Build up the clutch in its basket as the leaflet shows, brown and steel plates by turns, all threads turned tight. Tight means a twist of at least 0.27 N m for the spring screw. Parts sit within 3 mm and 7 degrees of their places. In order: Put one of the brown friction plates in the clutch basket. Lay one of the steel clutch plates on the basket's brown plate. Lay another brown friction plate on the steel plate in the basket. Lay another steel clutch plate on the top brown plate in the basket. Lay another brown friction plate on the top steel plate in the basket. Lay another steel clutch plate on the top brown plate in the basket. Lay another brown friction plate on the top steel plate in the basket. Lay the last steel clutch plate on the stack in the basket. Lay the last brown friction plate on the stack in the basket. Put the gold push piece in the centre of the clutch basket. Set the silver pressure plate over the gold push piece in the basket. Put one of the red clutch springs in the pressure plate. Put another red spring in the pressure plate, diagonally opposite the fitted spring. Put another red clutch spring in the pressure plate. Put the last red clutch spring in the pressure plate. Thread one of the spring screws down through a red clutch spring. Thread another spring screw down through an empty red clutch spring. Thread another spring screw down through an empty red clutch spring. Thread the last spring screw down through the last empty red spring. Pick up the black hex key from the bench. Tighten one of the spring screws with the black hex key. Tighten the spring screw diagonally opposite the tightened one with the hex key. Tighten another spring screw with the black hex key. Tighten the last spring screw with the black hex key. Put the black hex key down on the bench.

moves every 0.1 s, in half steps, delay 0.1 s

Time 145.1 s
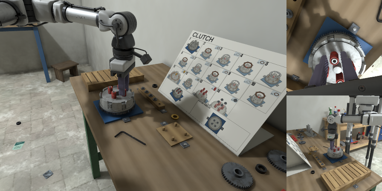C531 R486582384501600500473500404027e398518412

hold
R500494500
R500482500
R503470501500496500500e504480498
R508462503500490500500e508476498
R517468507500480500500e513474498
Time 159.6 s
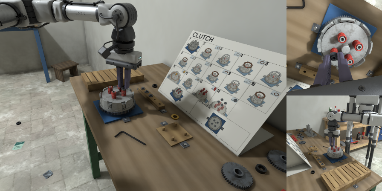C531 R485577384501600500402501519015e398520412

R500500500500382500500e497488499
R500498500500380500500
R500500500500380500500
R500500500500382500500e497488499
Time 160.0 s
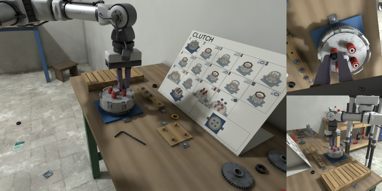C531 R485576384501600500419501441015e398519412

R500500500500382500500
R500500500500380500500
R500500500500380500500e502488499
R500500500500382500500
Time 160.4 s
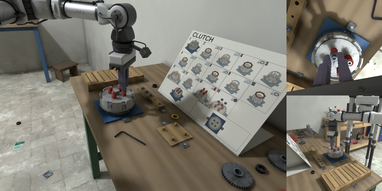C531 R485577384501600500488500401015e398516412

R500500500500382500500e504486498
R500502500500382500500
R500500500500380500500e499482498
R500498500500380500500
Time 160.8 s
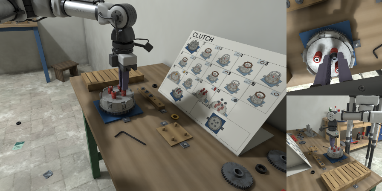C531 R485577384501600501564500423015e398514412

R500498500500382500500
R500500500499382498500e501486497
R500500500499382498500
R500500500500380500500e501480497
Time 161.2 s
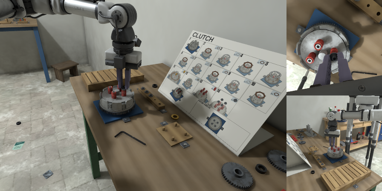C531 R485576384501600501600499494015e398510411

R500500500498380501500
R500500500500382500500e503480496
R500500500500390500500
R500500500500426500500
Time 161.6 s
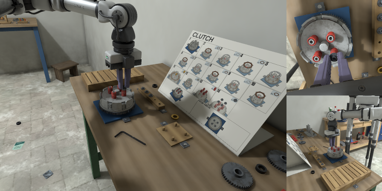C531 R485576384500600501574499568015e399507411

hold
hold
hold
R500500500500500500486
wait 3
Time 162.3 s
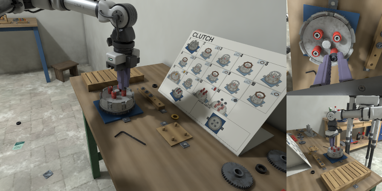C531 R485577384500600500563500578015e399507411

hold
hold
R500500500500508500500
R500500500500546500500e498502501
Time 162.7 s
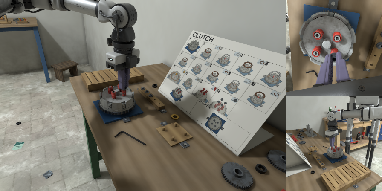C531 R485577384500600500563500577009e399507411

R500500500500588500500
R500500500500612500500e499516503
R500500500500618500500
R500500500500618500500e501514502
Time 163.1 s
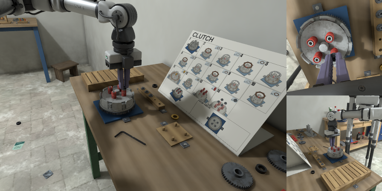C531 R485577384501600501596499529009e398510411

R500500500500620500500
R500500500500620500500e496510502
R500500500500618500500
R500500500500618500500e496510502
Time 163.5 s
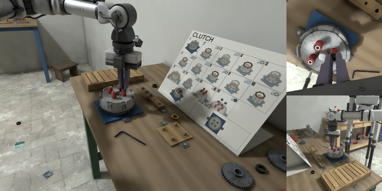C531 R486577384501600500586499449009e398513411

R500500500500618500500
R500500500500620500500e496510502
R500500500500620500500
R498500501500620500500e498510501
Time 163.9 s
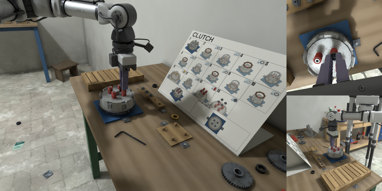C531 R486577384501600500522500402009e398515412

R498500501500618500500
R498500501500618500500e498508501
R498500501500618500500
R498500501500620500500e500506500
